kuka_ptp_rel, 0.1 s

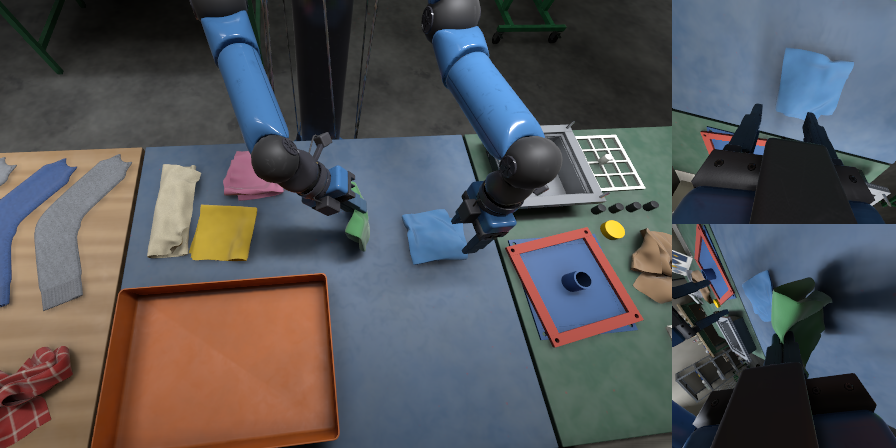R joints -22 9 78 42 -72 14, 457 89 133, 0 69 -72, 0 -72 -69, 6. L joints 13 10 87 1 -90 -95, 512 312 132, 11 1 -99, -99 -13 -11, 60. Torso joints 841. Base. Camera 738 10 704, -39 5 -92, 0 100 6

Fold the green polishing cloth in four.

R: GRIP(0.0)
